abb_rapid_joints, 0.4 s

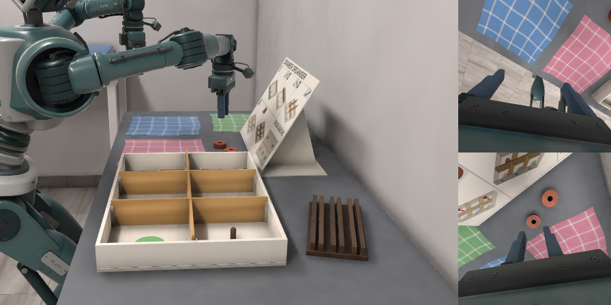R joints 101 6 -104 61 -74 84 93, 553 -13 916, 1 0 -100, -64 -77 -1, 34. L joints 125 60 -100 123 -65 98 -117, 345 234 1025, 0 0 -100, 0 -100 0, 110. Torso joints 315. Base. Camera -98 -1457 1321, 40 86 -32, 91 -42 2
T_ROB_R: MoveAbsJ [101.3,5.7,-103.8,60.7,-74.1,84.4,92.6], vmax, fine, tool0;
T_ROB_R: g_MoveTo 33.5;
T_ROB_L: MoveAbsJ [124.9,60.3,-100.4,122.7,-64.7,97.7,-117.4], vmax, fine, tool0;
T_ROB_L: g_MoveTo 110.0;
Set_torso [315.0];
Set_base [0.0,0.0,0.0];

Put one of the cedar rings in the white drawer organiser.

T_ROB_R: MoveAbsJ [101.2,5.6,-103.8,60.6,-74.2,84.4,91.9], vmax, fine, tool0;
T_ROB_R: g_MoveTo 65.5;
Set_base [-0.3,-0.4,0.0];
